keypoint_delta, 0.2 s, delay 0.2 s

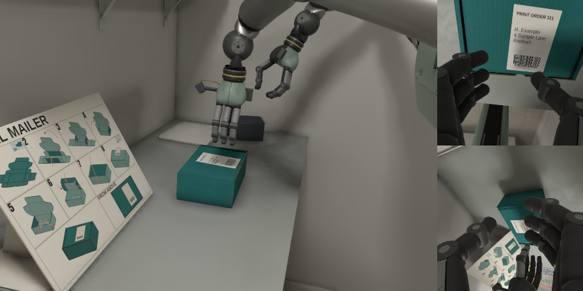R 164 217 1190, -45 89 -5, 79 37 -49, 33, tips 0 -26 145, 23 25 147, 0 25 146, -23 25 147. L 42 305 965, -5 100 0, 21 1 98, 50, tips 0 35 145, 23 -33 147, 0 -33 147, -23 -33 146. Base. Camera 1325, 2 33 94, 100 -7 0

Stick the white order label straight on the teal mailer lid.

R499500500503503497496499502t500500500i500500500m500499499r500501500 L453460415505501504503501495t500502500i500499500m500499500r500499500 B500500500
